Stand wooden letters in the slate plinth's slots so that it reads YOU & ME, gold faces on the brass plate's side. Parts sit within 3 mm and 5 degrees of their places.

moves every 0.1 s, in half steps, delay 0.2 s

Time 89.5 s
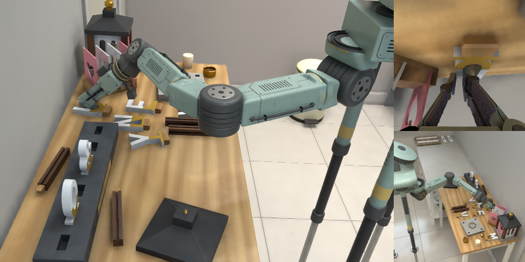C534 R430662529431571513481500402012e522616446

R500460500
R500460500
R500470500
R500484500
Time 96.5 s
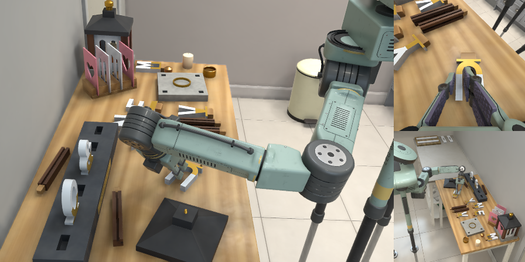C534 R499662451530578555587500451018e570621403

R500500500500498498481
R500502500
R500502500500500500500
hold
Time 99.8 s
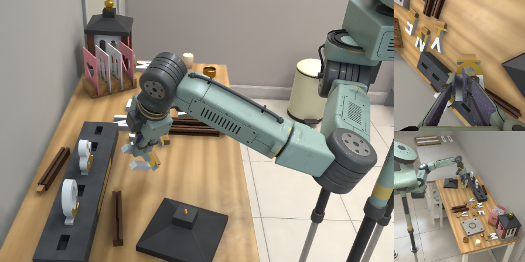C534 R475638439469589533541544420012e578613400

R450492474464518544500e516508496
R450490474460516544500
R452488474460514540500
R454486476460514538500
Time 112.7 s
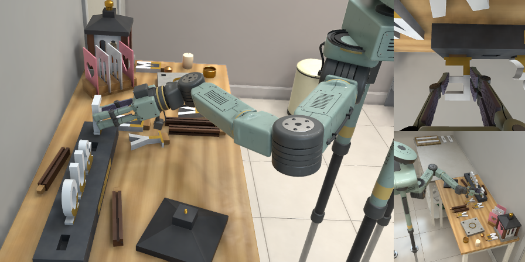C534 R451646482406534496504500400042e557612409

hold
R502502500500500498510
R502502500500500498507
hold
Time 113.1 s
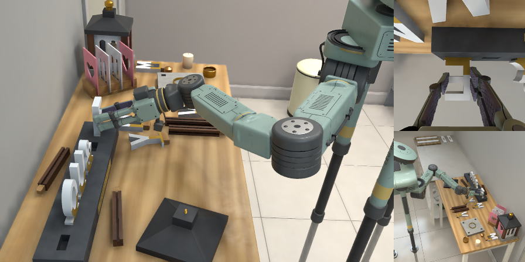C534 R451647482406534496504500400044e557612409

hold
hold
R510496500
R524490500500500500522
R544482500
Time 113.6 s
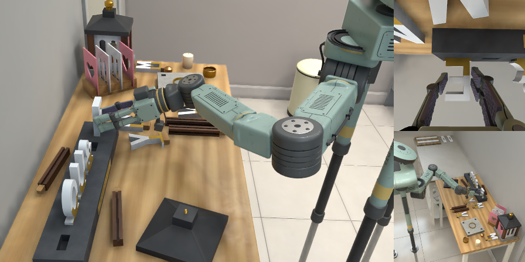C534 R452647482406535496504500400050e557612409

R564472502e532474484
R566458504500500498500
R554444508500500494500
R532444526500500490500e494444510
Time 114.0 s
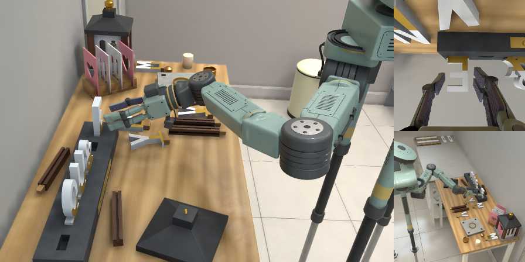C534 R463642483407535497504500400072e563607406

R512452558500500488500e452444534
R502460588500500484500e420448554
R498466602500500482500e408454570
R498470608500500482500e408458578
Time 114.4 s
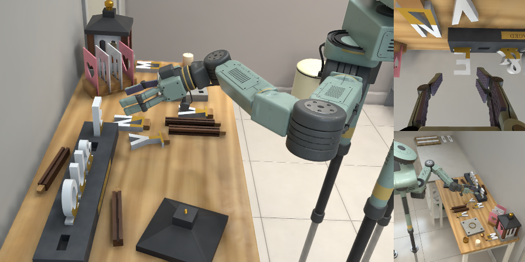C534 R467632491409542497504500400072e556596411

R498472612500500482500e410462588
R498476610502500482500e422468588
R498478608502502482500e430474596
R498478610500502482500e436476598
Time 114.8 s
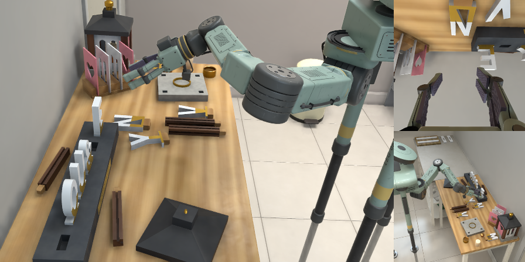C534 R467626513416554497504499400072e537588430

R498476612500502482500e442478604
R500478610500500482500e450482604
R500478612502500482500e458484608
R500480612502502482500e464490610
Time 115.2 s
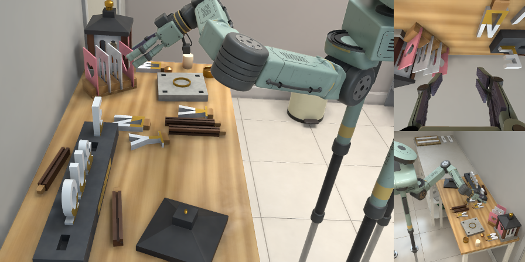C534 R467621539425566497503499400072e525584451

R498484612500502482500e472492610
R498486612500502482500e478494614
R498488614502502482500e486496614
R500492612502502482500
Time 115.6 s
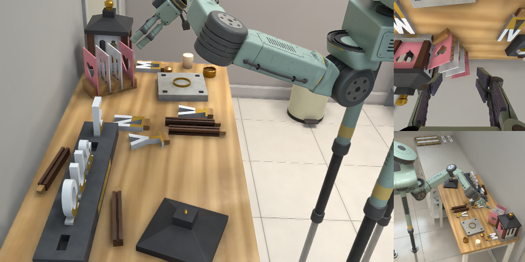C534 R466617563434575498502499400072e519582475

R498498612502502482500
R498508612502500484500
R498520610500500486500e516514618
R498544594500502490500
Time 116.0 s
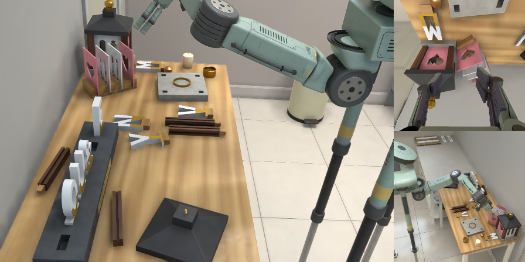C534 R466617586446584499502500400072e518584500

R496566568
R496592538502500500500
R496606514e486550500
R496608502e486546488
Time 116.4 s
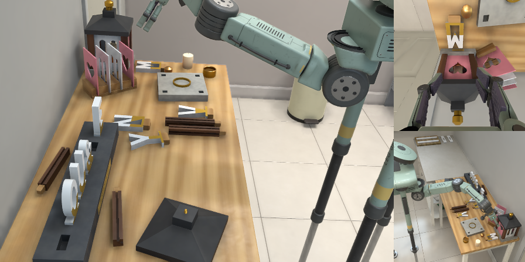C534 R466629601450587499502499400072e520591516

R496596498
R494576498
R494556498
R496532500
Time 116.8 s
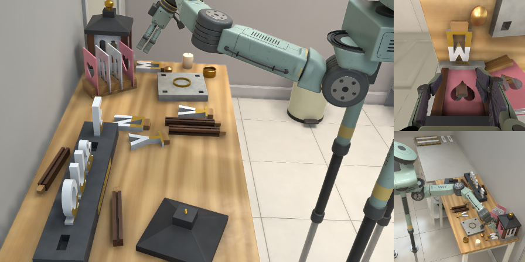C534 R466648602449586499502500400072e517600514

R498514500
hold
hold
R500502500
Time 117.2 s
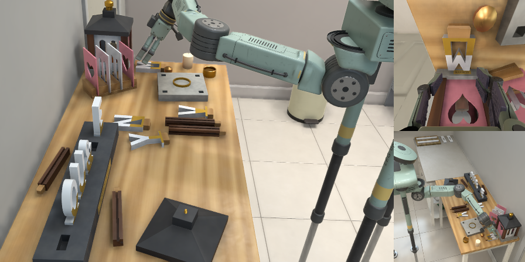C534 R465654602449586499501500400072e517603514

R498512500
R496526502
R496534502500500498500
R500532500
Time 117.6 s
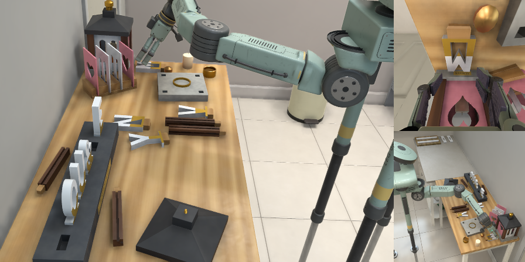C534 R464656602449586499501500400072e517604514

R500526500e500504498
R500520500500502500475e500500496
R500510500e498502502
R500506500500500500500
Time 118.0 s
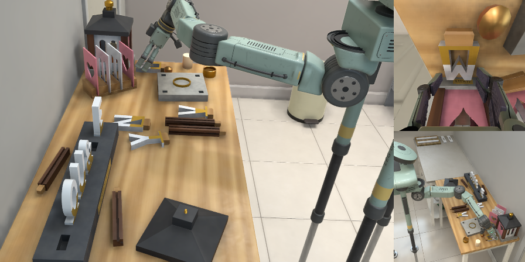C534 R464662602450587500501500400070e517606515

R500500500
hold
hold
hold
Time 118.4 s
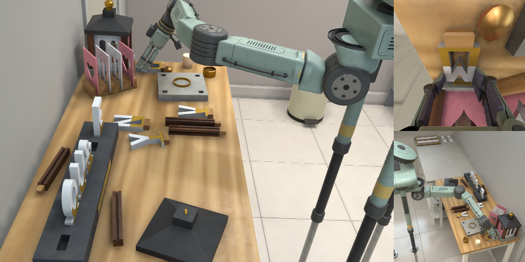C534 R464662602450587500501500400057e517606514

hold
R500502500
R500494500
R500482500
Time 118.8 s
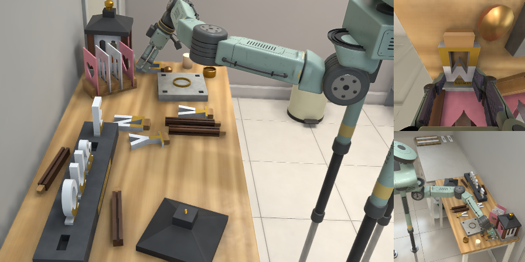C534 R464662602450587500501500400056e517606514

R500466500
R500458500
R500460500
R500470500
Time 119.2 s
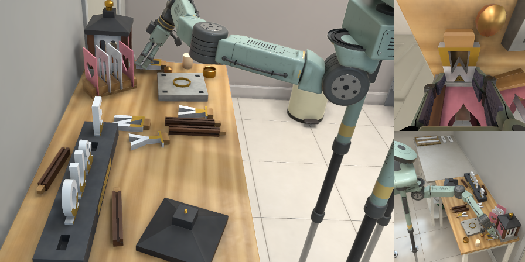C534 R464657602450587500501500400056e517604514

R500484500
hold
R500498500
hold
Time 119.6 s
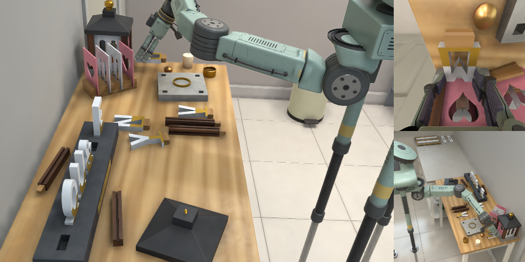C534 R464653602450587500501500400056e517602514

R502498498
R504496486
R508492468500498500500
R516486444500494498500
R522482424502488496500e486484428
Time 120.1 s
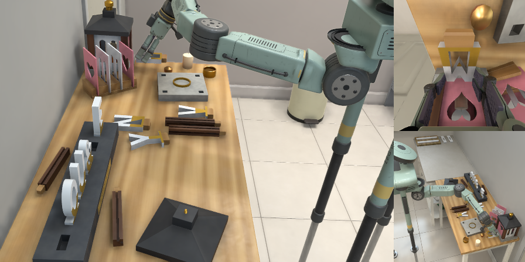C534 R465652599450587500501500400056e516602511

R528480408502478492500e488484422
R530482400502470490500e492488422
R532486394504464490500e494492422
R532490394504462490500e498494422
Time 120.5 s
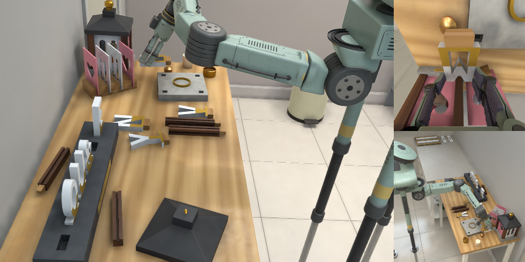C534 R470648581453588495515502401056e513599495

R532492396502462490500e502490428
R532496394500460490500e508474428
R532498394500460492500e514464426
R532502394500460494500e520454426
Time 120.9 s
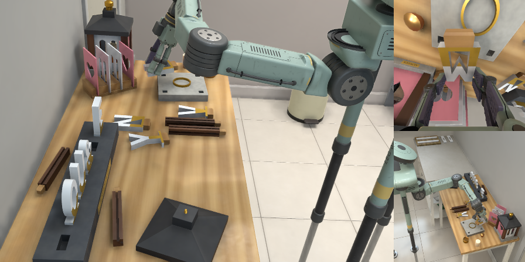C534 R478647557462591484544503410056e514597479

R532506396500460494500e522464430
R532506394498460494500e522480428
R532508398498460494500e522490430
R532510396498460496500e532468432
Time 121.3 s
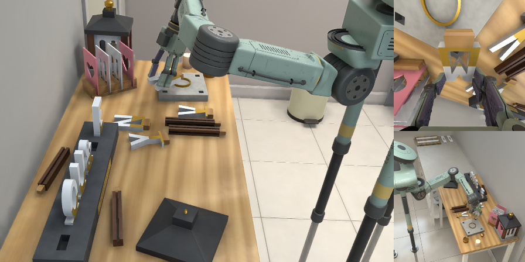C534 R484647538469592476564502423056e518590463

R532510396496460496500e536464434
R532508394496460498500e538476434
R532508398496460498500
R532510398494460498500
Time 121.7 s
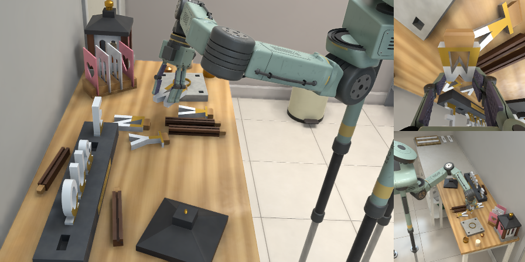C534 R491650513480592467585500447056e525584449

R532508396492462500500e540494440
R532506396492462502500e546490440
R532504398492462502500e548490442
R532504394492462502500e552492444
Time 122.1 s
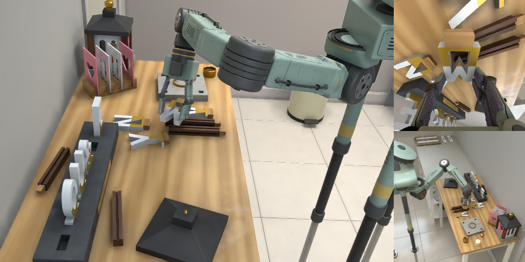C534 R497651495488591459595498469056e534583435

R532504394490464502500e556490444
R532508396490468504500e558494446
R526522414494478502500e550504454
R520538434496488502500e538512464
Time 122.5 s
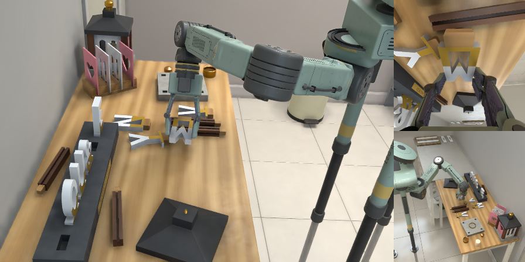C534 R504652473498588452600500495056e546582423

R512542462498494500500
R504536486
R500528498
R500518502
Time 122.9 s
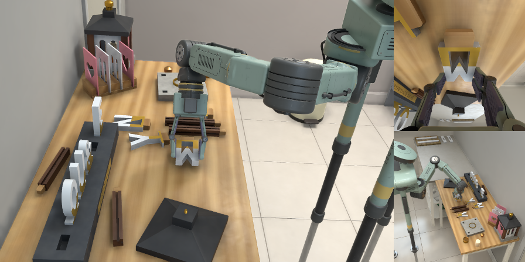C534 R506660463500587450600500501056e551585418

R500508502
hold
hold
R500500500500500500510
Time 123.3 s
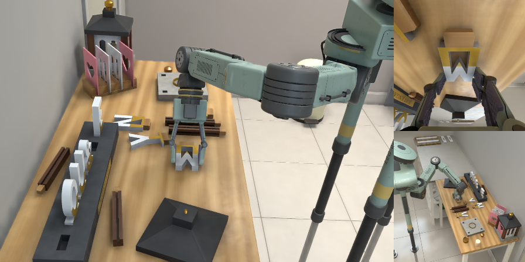C534 R506662463500587450600500501056e550587418

R500500500500500500507
hold
hold
R500500500502500500500
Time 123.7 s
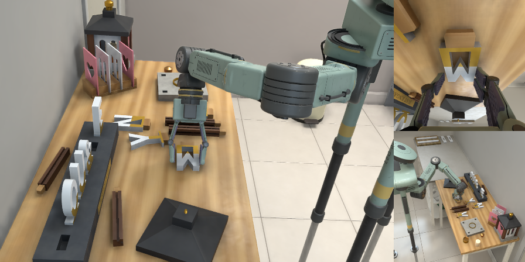C534 R506663463500587450600500501064e550587418

R500500500504500500500
R500500500508500500500
R500498502514500500500
R500498502522500500500
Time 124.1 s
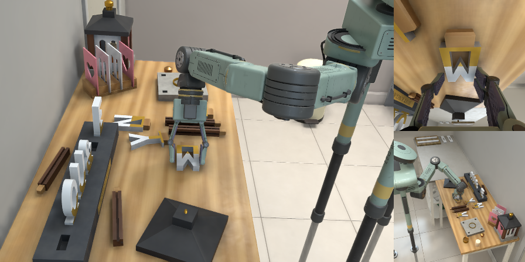C534 R506662463500589454600500501064e551587417

R500498502528500500500
R500498502530500500500
R500498504532500500500e550526464
R500500504534500500500
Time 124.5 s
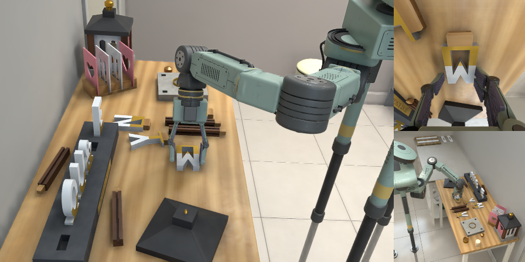C534 R506662464500596472600500501064e559591410

R500500502536500502500
R498498502536500502500
R498498502536500500500
R500500502534500500500
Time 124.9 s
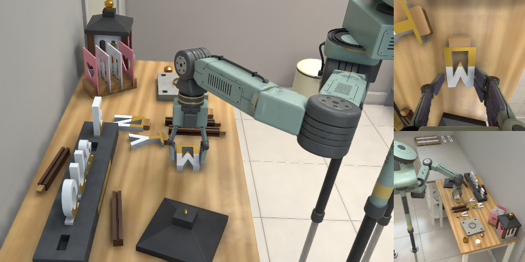C534 R506662465499600494600501501064e570599404

R500502504534500500500e544542482
R500504504534500500500
R500500504536500502500
R500500504536500502500
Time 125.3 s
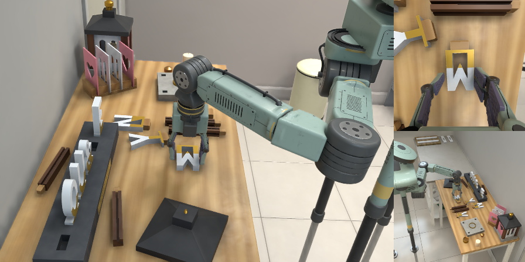C534 R506662465500598518600500501064e579609400

R500502502534500500500
R500502504534500500500
R500502504534500500500
R500502504532500500500
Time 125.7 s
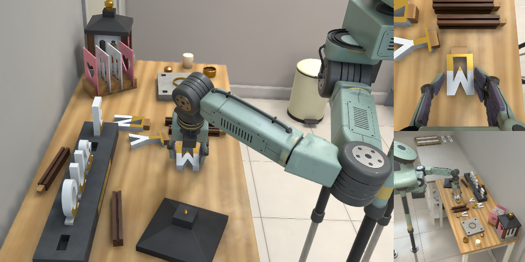C534 R506662466499590543600500501064e586621399

R500502502526500500500
R500502502522500500500
R500502502518500500500
R500502502512500500500
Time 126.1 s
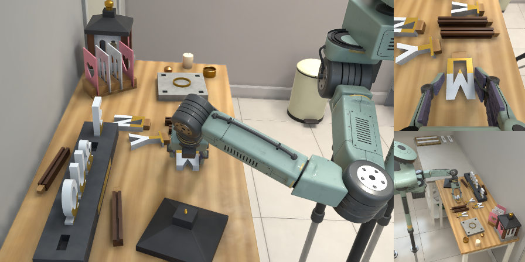C534 R506662466499580560600500501064e590631399

hold
R500500500500500500483
hold
R500502500
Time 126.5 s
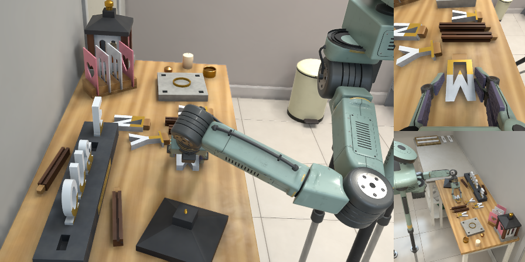C534 R506662467499577564600500501064e591634400

hold
hold
hold
hold
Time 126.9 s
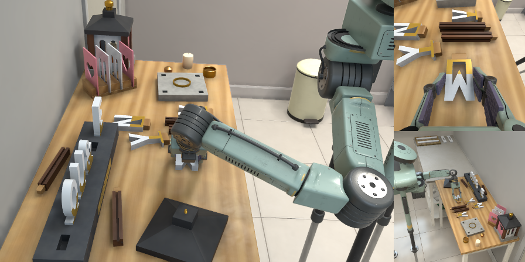C534 R506662467499577564600500501057e591634400

hold
R500496500
R500488500
R500474500
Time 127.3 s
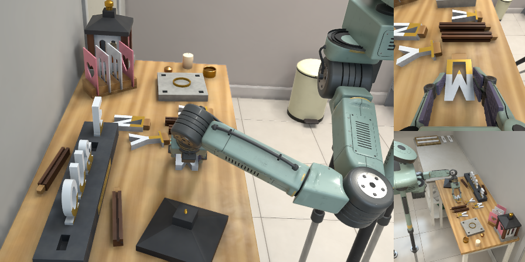C534 R506662467499577564600500501056e591634400

R500462500e498474494
R500458500
R500466500
R500478502
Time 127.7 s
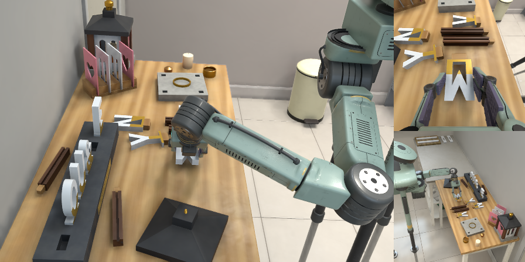C534 R506655466499577564600501501056e590630399

R500490500
hold
R500500500
hold
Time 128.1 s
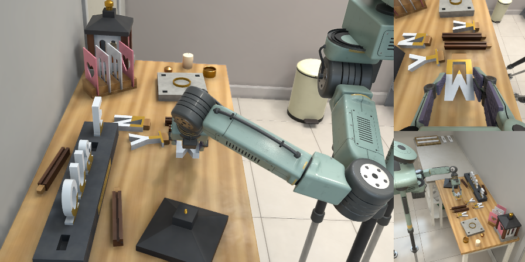C534 R506652467499577564600500501056e590628399

R492496500500500502500
R480492500500502504500
R468488498496506512500
R462486498492512524500
R458484498488516536500
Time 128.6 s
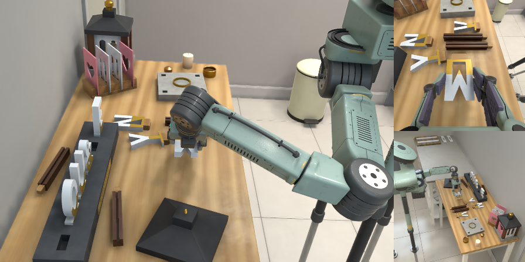C534 R503651467497577563600504499056e587628399

R456484498484522546500e488494502
R452482500478526550500
R450480498474528552500
R450480498472528552500
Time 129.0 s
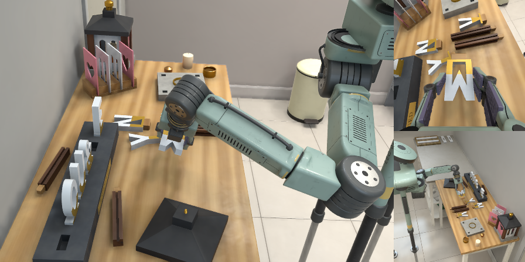C534 R495648466485581557595528485056e584626400

R450482498470528550500
R452482498468528546500e486488502
R452480498466528544500e488480500
R450480496462528544500
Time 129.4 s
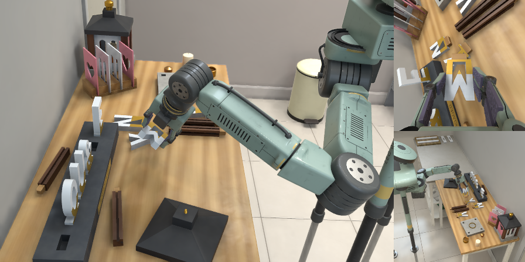C534 R484644466466583545574553458056e580625400

R450482498460528542500
R452482498458526538500
R452480496456526536500
R452480496454526534500e480464504
